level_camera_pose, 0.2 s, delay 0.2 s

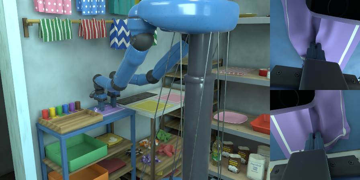R -170 579 1836, -6 100 -7, -73 0 68, 5. L -245 579 1754, 5 100 6, 73 0 -68, 5. Base. Camera 1323, 0 24 97, 100 1 0
R458645709494600493427500568005 L439645688505600506573500432005 B500500500

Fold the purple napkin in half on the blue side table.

R458645709494600493427501568007 L439645688506600506573500432000
